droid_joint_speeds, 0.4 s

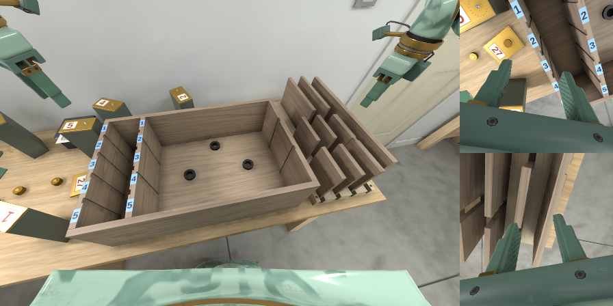R joints 103 56 -84 78 -132 124 -57, 544 -396 256, -1 2 -100, 60 -80 -2, 41. L joints 123 67 -96 101 152 -132 56, 453 378 329, 0 -1 -100, -47 -88 1, 58. Torso joints 304. Base. Head 0 54. Camera 152 0 543, 58 0 -81, 0 -100 0

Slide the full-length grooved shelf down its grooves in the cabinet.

[-0.20, -0.33, 0.10, -0.63, -0.09, -0.17, 0.74, 0.63, 0.00, 0.00, 0.00, 0.01, 0.00, 0.00, 0.00, 0.48, 0.000, 0.000, 0.000, 0.000, 0.00, 0.00]
